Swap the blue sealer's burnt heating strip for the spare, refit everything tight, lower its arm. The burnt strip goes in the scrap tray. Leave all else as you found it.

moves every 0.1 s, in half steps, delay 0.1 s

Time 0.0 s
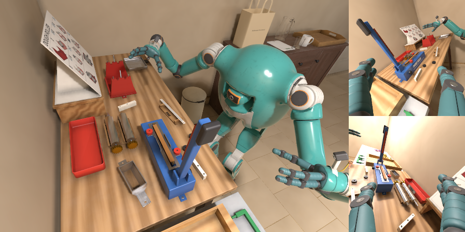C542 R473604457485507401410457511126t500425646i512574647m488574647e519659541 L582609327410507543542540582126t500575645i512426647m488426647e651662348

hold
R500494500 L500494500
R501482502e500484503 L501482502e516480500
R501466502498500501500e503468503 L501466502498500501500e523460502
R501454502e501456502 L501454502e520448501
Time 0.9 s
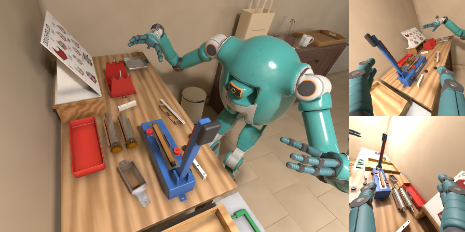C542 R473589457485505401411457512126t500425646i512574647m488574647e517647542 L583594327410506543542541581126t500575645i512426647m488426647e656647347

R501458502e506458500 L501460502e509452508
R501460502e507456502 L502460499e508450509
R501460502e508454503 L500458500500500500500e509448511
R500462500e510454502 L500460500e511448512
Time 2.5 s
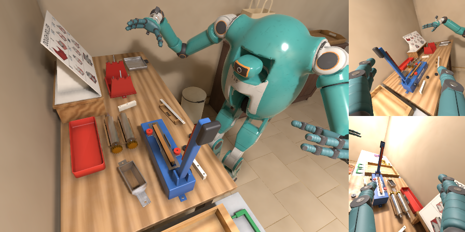C542 R473573457484506402410458512126t500425646i512574647m488574647e524624544 L581578327411507544543540581126t500575645i512426647m488426647e661621350

B515521473
B519526466
B522530460
B523531457
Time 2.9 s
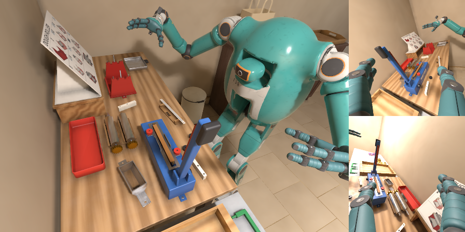C542 R474573458476507403412458520126t500425646i512574647m488574647e530624541 L571578318415507552550540577126t500575645i512426647m488426647e655621338

B524532456
B524532457
B522530459
B520527463
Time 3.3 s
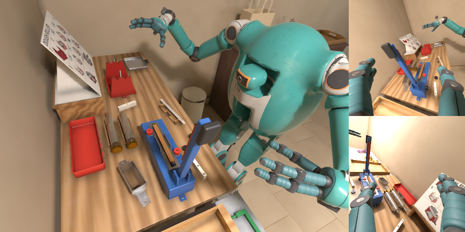C542 R476572459461507408415458532126t500425646i512574647m488574647e545624532 L551578307423507564561540569126t500575645i512426647m488426647e635621312

B517523470
B512517477
B507510485
B503504494
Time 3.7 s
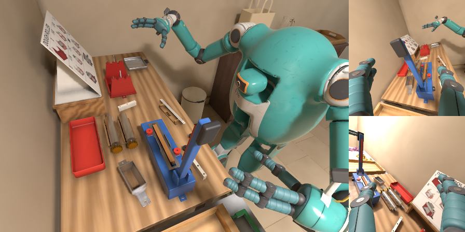C542 R476572459455507411418458539126t500425646i512574647m488574647e551624527 L540578302428507569566540564126t500575645i512426647m488426647e624621301

hold
hold
hold
hold
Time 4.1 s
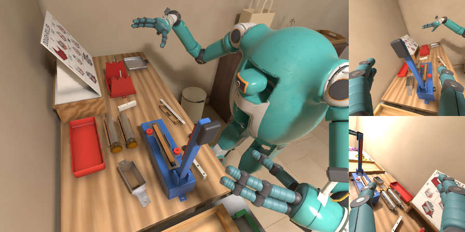C542 R477572460455506411418458539126t500425646i512574647m488574647e551624527 L540578302428507569566540564126t500575645i512426647m488426647e624621301

R497508481506500492500t500504500i500496500m500496500 L510518518493500495500t500496500i500504500m500504500
R496518461514502483500t500512500i500488500m500488500 L521536540484500490500t500488500i500512500m500512500
R495524446519502476500 L529552557477502486500t500488500i500512500m500512500
R494530436523502472500t500510499i500490499m500490499 L531562566474502483500t500490500i500511500m500511500
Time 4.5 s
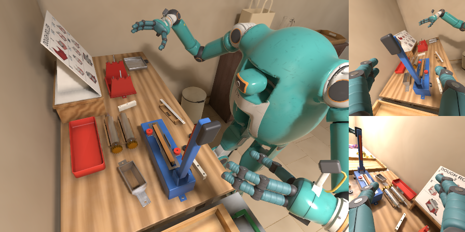C542 R476576453455519413414464536111t500435646i512563647m488563647e547618530 L544585310429519568569542559111t500565646i512437647m488437647e630623302

R493534432525504470500t500507499i500489499m500489499 L528566569472502480500t500493500i500511500m500511500
R496534432525506470500t500506500i500489500m500489500 L521562567470504481500t500495500i500511500m500511500
R498536430525508470500t500506500i500488500m500488500 L515560566469504479500t500495500i500511500m500511500
R499538432526508472500t500506500i500487500m500487500e437448473 L507558563469504479500t500494500i500511500m500511500
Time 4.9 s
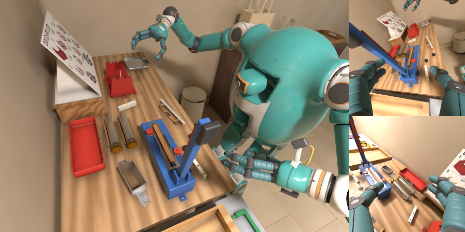C542 R475583439459542419409476534093t500442645i512552646m488552646e538608531 L548598323434541564575544550093t500558646i512448647m488448647e638625304

R502540432526508472500t500508500i500488500m500488500 L502554560472504480500t500492500i500511500m500511500
R502542432526510472500t500508500i500488500m500488500 L496552556472504480500t500492500i500511500m500511500
R503542434524512473500t500509500i500495500m500495500 L489548555470506478500t500491500i500510500m500510500
R506542434526512475500t500509500i500495500m500495500 L482544553470506478500t500491500i500505500m500505500e448476479
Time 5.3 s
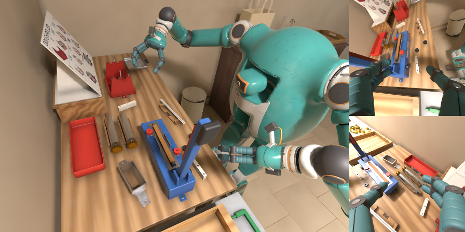C542 R475593424465565432408489537069t500451646i512538647m488538647e524597522 L549611336445564553583541537071t500549646i512461647m488461647e639622301

R509546434526512475500t500509500i500496500m500496500 L475542548472506480500t500491500i500504500m500504500e430478484
R509546434526512475500t500510500i500497500m500497500 L470538545472506480500t500491500e419474486
R510548435527512476500t500511499i500490499m500490499 L465534542473506478500t500497499i500505499m500505499e404472493
R510546435527514476500t500502500i500499500m500499500 L458530540473506478500t500483496i500516497m500516497e396468503
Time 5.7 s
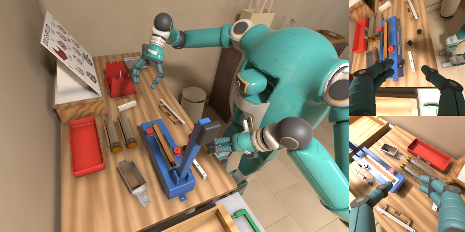C542 R477605408475584452411499545051t500465645i512533646m488533646e509592499 L542621347461584538592532524054t500538646i512466647m488466647e619615297

R511552437527514476500t500501500 L451530538472508477500t500495499i500503499m500503499e394452503
R513550438527514479500 L445524532472508477500t500500501i500496501m500496501e394434503
R512552441528516481500 L440522529475506477500e394428510
R511552440528516481500e491486399 L434520525475508477500t500503501e393426524
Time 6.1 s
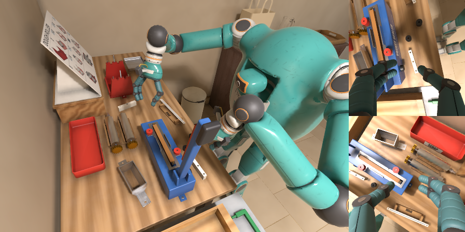C542 R480615397485594471416504554050t500465645i512533647m488533647e505591483 L532627354477595523597521514046t500533645i512470646m488470646e601606298

R511554440530516482500e497476402 L428516521475508477500i500498500m500498500e394424537
R512552444530516482500e504478401 L422512517476508479500e399424548
R512546455525512486500e509482416 L431510512480506480500e417438551
R508534464518510490500e509478437 L447504506485504486500e440458547
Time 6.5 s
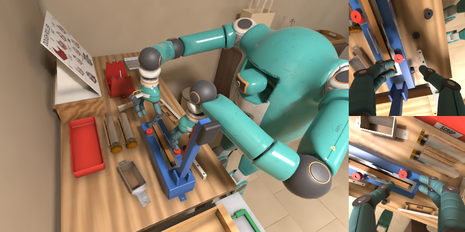C542 R483628384498600496424501565050t500465645i512533647m488533647e505586456 L515631358497600503600503505051t500534646i512467647m488467647e573586309

R504518480 L473500502492502494500
R500506494502502499500 L493500501
hold
R500498500
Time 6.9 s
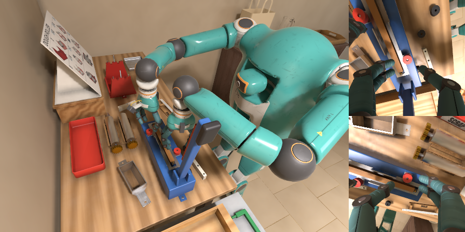C542 R483631381500600500426500567050t500465645i512533647m488533647e506584452 L512631358500600500600500504051t500534646i512467647m488467647e569584312

hold
hold
R500500500500546500500t500504500i500496500m500496500 L500500500500496500500t500495500i500504500m500504500
R500500500501590502500t500505500i500495500m500495500 L500500500500490500500i500505500m500505500e500488497
R502502499501606502500t500505500i500495500m500495500e500498500 L500500500500488500500t500494500i500505500m500505500e499482496
